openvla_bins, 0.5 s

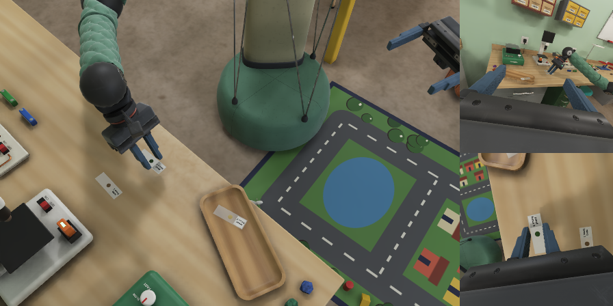R -179 14 914, 33 71 62, -66 64 -38, 24. L 347 -166 752, -89 42 -18, -45 -78 43, 110. Camera 845, 1 -51 -86

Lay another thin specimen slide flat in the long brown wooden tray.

193 172 91 128 122 117 45 127 129 128 128 128 128 255
